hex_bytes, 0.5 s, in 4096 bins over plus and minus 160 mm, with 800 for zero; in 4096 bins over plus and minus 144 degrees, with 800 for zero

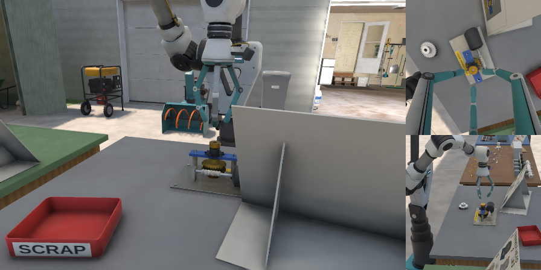R 39 166 647, 0 100 0, -91 0 -41, 50, tips 0 -31 200, 27 16 199, -27 16 199. Base. Camera 340, 1 31 95, 100 -3 0

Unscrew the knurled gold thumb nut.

7FD7F6918801800887C1A8008437FF7CF7E67FC8317E67FC800800800
